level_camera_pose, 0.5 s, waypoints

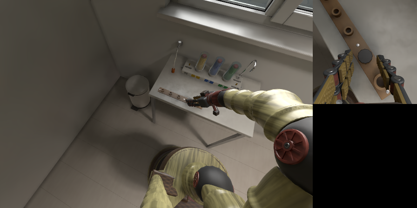R 230 733 376, -28 87 41, 83 0 57, 46. Base. Camera 1504, 0 90 43, 100 0 0
R558683344472587541583500557046 B500500500

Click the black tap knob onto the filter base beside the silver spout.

R556688346472587541583500556048
